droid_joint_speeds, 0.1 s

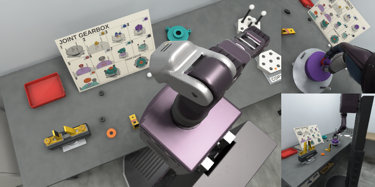R joints -4 61 -88 119 -45 -68 115, 159 -205 106, 3 2 -100, 100 -8 3, 23, tips 12 19 105, 21 54 106, 5 55 105, -8 35 48, -18 35 44. Torso joints 926. Base. Camera 25 157 1207, 22 -23 -95, -73 -69 0

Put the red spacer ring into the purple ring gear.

[-0.01, -0.07, 0.01, -0.13, -0.03, 0.04, 0.05, 0.89, 0.000, 0.000, 0.000, 0.000, 0.000, 0.000, 0.000, 0.000, 0.000, 0.000, 0.000, 0.000, 0.000, 0.000, 0.000, 0.000, 0.000, 0.000, 0.00]
